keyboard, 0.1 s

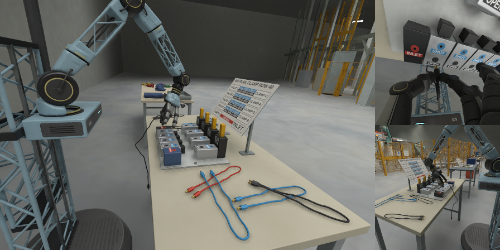R -131 323 1013, -35 88 -33, 51 -12 -85, 5, tips 0 -16 175, 30 95 176, 0 13 177, -30 94 176. Base. Camera 1309, 2 32 95, 100 -5 0

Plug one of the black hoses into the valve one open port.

> f2 x5
